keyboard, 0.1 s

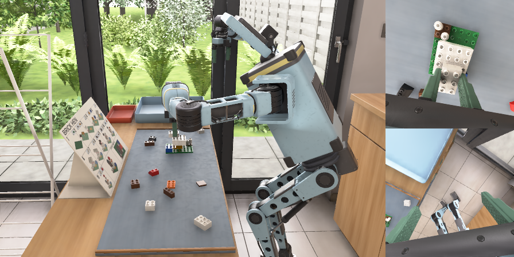R 164 335 1953, 0 100 0, 70 0 71, 110. L -84 591 1461, 1 100 0, 7 0 -100, 31. Base. Camera 1446, 0 36 93, 100 0 0

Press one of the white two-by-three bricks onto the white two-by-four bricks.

L> f2 x9
